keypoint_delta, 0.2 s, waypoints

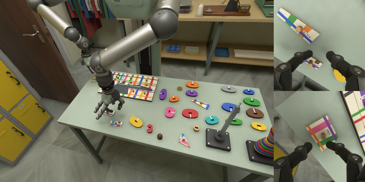R -375 642 848, 0 100 0, 72 0 -69, 27, tips 0 -23 145, 23 102 129, 0 21 147, -23 102 129. L -183 639 500, 0 100 1, 93 0 37, 26, tips 0 23 145, 23 -102 129, 0 -21 147, -23 -101 131. Base. Camera 1478, -7 71 70, 100 10 0

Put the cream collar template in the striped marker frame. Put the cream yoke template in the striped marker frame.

R510501498503500496496500502t500500500i500500500m500499500r500500500 L501500459501500507500500489t500500500i500499499m500500500r500498498 B500500500
